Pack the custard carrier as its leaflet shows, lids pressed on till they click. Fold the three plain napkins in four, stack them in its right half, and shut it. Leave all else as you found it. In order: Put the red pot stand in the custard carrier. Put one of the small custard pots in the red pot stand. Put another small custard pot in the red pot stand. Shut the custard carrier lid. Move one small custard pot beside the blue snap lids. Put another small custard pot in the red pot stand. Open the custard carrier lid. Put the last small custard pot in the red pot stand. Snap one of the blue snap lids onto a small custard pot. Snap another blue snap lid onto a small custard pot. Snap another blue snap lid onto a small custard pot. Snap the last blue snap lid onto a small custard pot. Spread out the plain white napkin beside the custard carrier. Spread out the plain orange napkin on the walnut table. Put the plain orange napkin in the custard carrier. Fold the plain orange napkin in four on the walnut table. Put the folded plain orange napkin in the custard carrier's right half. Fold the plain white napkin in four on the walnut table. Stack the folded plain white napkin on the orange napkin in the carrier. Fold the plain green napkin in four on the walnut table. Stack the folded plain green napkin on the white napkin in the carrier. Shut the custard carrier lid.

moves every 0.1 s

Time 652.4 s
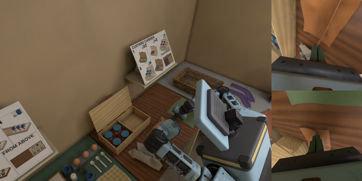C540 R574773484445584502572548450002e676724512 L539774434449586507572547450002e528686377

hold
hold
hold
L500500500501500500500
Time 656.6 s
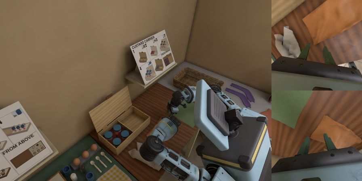C540 R569765489481598502509504400047e654718509 L551767433477597510596521520044e522688367

R490500500498516495500 L504500505502486495505
R490501500498516496500 L504500505502487495500e502500504
R491500500498516496505 L504500505502487496500
R491500500498515495500 L505500506502486496500
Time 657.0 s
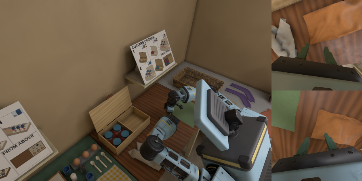C540 R565765489488599502484500401052e646717506 L552767436481598509591514540049e523688369

R490500499498515495500 L505500505502486495505
R490500499498516496500 L504500505502487495500
R490500500498516496505 L503500506502487496500
R490500500498516495500 L505500506502487496500
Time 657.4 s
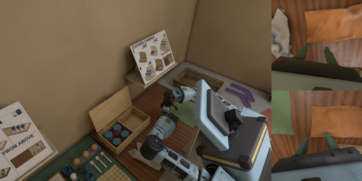C540 R560765489496600501461499408057e639717503 L554767438486599508581506559054e523690370

R490500498498515495500 L505500506502487495504
R489500496498513496500 L505500507501489496500
R488501493499510498504 L506501508501491497500e505499508
R488502490499507499500e485497491 L508502511501494498500
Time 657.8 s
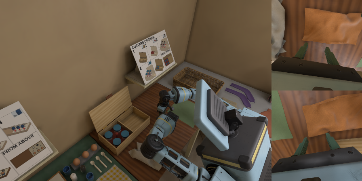C540 R556765488502600498445499417061e631717498 L556767441490599508571501571058e524691373

R487503487500504499500 L509502512500496499504
R485503484500503499500 L510502513500497499500
R485504483500502499503 L510503514500498499500
R485504484500502500500 L510503514500498500500
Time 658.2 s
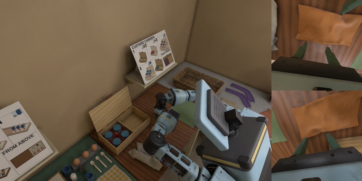C540 R549767480504600497439500421064e624716493 L561768447492599508566500575062e527692379

R485503484500502500500 L511502513500498500503
R487503485 L510502512
R488503487500501500500 L508502511500499499500
R491502491 L505502508
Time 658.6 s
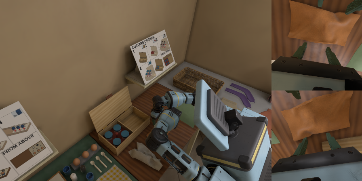C540 R543768474504600497437500422064e618717487 L565769453492599507564499577065e531694385

R495501494500501500503 L503501505500499500500
R498501498 L502500503
hold
R500500500
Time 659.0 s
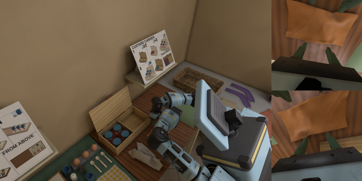C540 R542769472504600497436500423064e616717486 L566769454492599507563500577065e532694386

hold
hold
hold
hold
R500502499 L499502500
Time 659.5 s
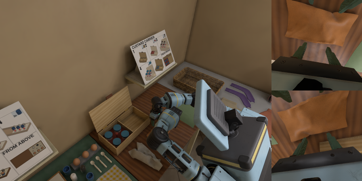C540 R542769472504600497436500423067e617717486 L566769454492599507563499577065e532694386

R501505498500499500500 L499505500499499499500
R503509497499498500500 L498509500
R503511497499498500500 L498512500499498499500
R503512497500498500500 L498514500499498498500e500505502
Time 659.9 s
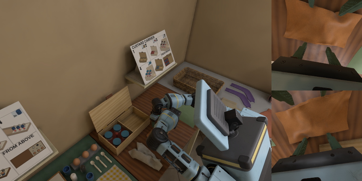C540 R543771471504600496438500422067e617719487 L565772454493600506562500578065e532697386

R504512496500498500500 L498514500498498498500e501506503
R504512496500498500500 L498513500498498499500
R503511497 L499512500499498499500
R501508498500499500497 L499508500
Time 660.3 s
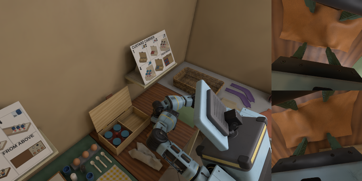C540 R544777470504600497440500420067e618722487 L565778454495600503559500581065e532700388

R501508498 L499507500
R501506499 L499505500
R501504500 L500503500
hold
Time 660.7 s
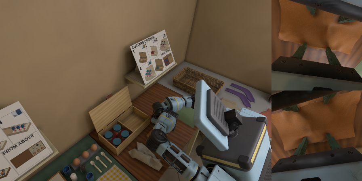C540 R545780469504600497441500419064e618723487 L564781454496600503559500581065e532701388

hold
R500500500500500500503
hold
hold
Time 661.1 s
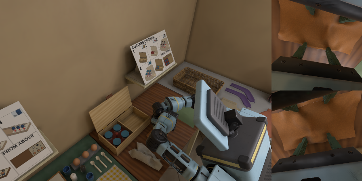C540 R545780469504600497441500419067e618723487 L564781454496600503559500581065e532701388

R500500500500500500497
hold
hold
L500501500
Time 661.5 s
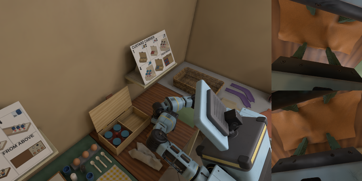C540 R545780469504600497441500419064e618723487 L564781454496600503559500581065e532701388

R500501499 L500502500
R500503499 L500503500
R500504500500500500503 L500504500
R500504500 L500504500
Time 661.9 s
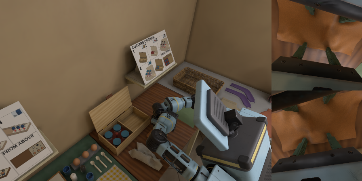C540 R545781469504600497441500420067e618724487 L564782454496600503559500581065e532702388

R500504500 L500503500
R500505500500500500497 L500503500
L499504501
hold
L500504500
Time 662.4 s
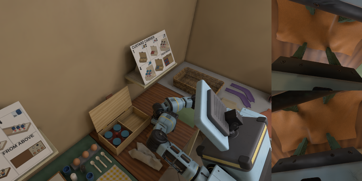C540 R545781469504600497441500420064e618724487 L564782454495600503559500581065e532703388

hold
hold
R501505500500500499491 L500504500500500499490
L500504500500500499490
R500504500499500499490
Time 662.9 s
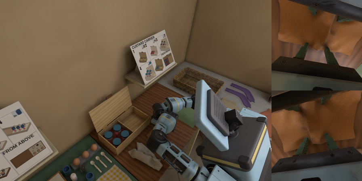C540 R544781469504600497441500420049e618724487 L564782454495600503559500581056e532703388

hold
L499504501500500500490
R501505501 L499503501500500500490
hold
L500504500
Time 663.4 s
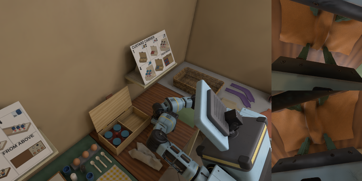C540 R545781469504600497441500420047e618724487 L564782454495600503559500581046e532703388

R501504501500500500490 L500504500500500499492
R501504501500500500490
R500505501500500499490
R500504500
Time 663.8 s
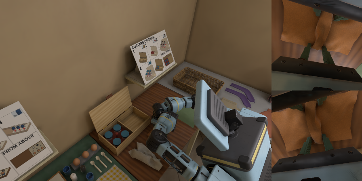C540 R545781469504600497441500420037e618724487 L564782454496600503559500581038e532703388

R500504500500500499491 L499504500500500500490
L499504500500500500490
R501505501
hold
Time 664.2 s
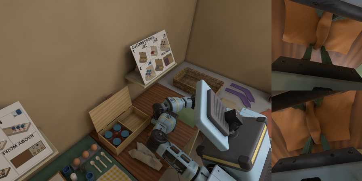C540 R545781469504600497441500419028e618724487 L564782454495600503559500581029e532703388

R501505501500500500490 L500503500500500500490
R501504501500500500490 L500504500500500500490
hold
R500505500
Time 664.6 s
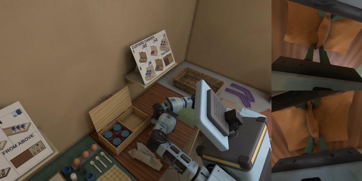C540 R545781469503600497441500419019e619724487 L564782454495600503559500581019e532703388

R500505500499500499492 L500504500500500499491
hold
R501505501
hold
R501504501500500499494 L500503501499500500495
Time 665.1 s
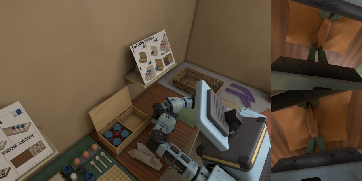C540 R545781469504600497441499419012e618724487 L564782454496600504559500581010e531703388

R501505500500500499494 L499504501499500500495
L499504500
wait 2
R501504501
hold
R500505501
hold
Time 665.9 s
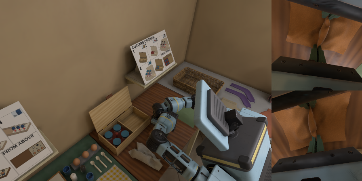C540 R545781469504600497441500419004e618724487 L564782454496600503559500581003e532703388

hold
hold
hold
hold
hold
hold
hold
hold
R501504501
hold
R500505501
hold
hold
hold
hold
hold
hold
hold
hold
hold
hold
hold
hold
hold
R501504501
hold
R500505501
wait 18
R501503501 L499503500
L499502500
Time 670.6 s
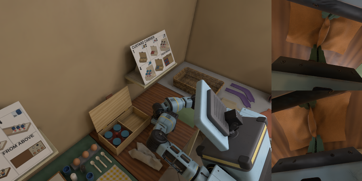C540 R545781469504600497441500419004e618724487 L564782454496600503559500581003e532703388

R500502501
L499501500
R500501501
L500500500
R500499500 L500498500
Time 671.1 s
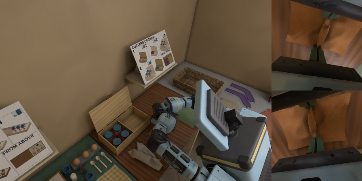C540 R545781469504600497441500419003e618724487 L564782454496600503559500581003e532703388

R501496500 L500496500
R500493500 L500493500
R500490500 L500491500
R500488500 L500489500
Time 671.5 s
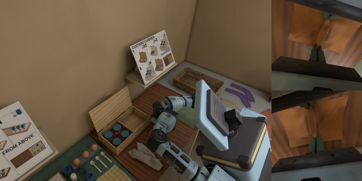C540 R545778469504600497441500419003e618722487 L564779454496600503559500581003e532701388

R500488500 L500487500
R500488500 L500487500
R500488500 L500488499
R499489500 L500490499
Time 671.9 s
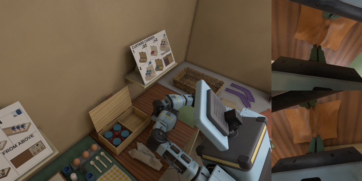C540 R545772469504600497441500419003e618720488 L564773454496600503559500581003e531699387

R500492500 L500493500e501493499
R500496500 L500496501
R500498501 L500497501
hold
